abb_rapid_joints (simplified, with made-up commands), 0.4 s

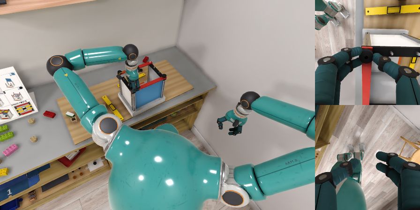R joints -18 139 36 130 128 -62 145, 297 -242 265, 3 1 -100, -6 -100 -1, 31, tips 0 -25 145, 12 23 147, -12 23 147. L joints 99 87 -79 118 -72 88 103, 375 291 263, 0 -1 -100, 63 78 -1, 16, tips 0 17 145, 12 -17 146, -12 -16 146. Torso joints 488. Base. Camera -240 -3 1001, 59 13 -79, 32 -94 8
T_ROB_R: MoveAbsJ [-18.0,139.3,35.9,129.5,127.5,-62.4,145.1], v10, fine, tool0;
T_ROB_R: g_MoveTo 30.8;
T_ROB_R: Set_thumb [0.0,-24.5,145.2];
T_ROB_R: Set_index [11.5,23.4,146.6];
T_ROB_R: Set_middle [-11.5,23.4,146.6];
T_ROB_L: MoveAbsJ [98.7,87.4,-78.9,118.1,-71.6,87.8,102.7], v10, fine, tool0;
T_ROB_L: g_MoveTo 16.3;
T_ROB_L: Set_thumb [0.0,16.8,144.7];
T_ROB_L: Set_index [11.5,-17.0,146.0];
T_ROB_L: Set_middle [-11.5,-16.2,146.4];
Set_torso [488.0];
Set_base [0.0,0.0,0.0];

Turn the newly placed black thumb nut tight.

T_ROB_R: MoveAbsJ [-17.6,139.1,35.9,129.6,127.5,-62.6,145.2], v10, fine, tool0;
T_ROB_R: g_MoveTo 30.5;
T_ROB_R: Set_thumb [0.0,-23.8,145.2];
T_ROB_R: Set_index [11.5,22.8,146.3];
T_ROB_R: Set_middle [-11.5,22.9,145.9];
T_ROB_L: MoveAbsJ [96.7,87.0,-76.0,118.0,-71.9,88.9,51.1], v30, fine, tool0;
T_ROB_L: g_MoveTo 1.2;
T_ROB_L: Set_thumb [0.0,-0.2,137.8];
T_ROB_L: Set_index [11.5,-4.1,141.0];
T_ROB_L: Set_middle [-11.5,-2.2,140.4];
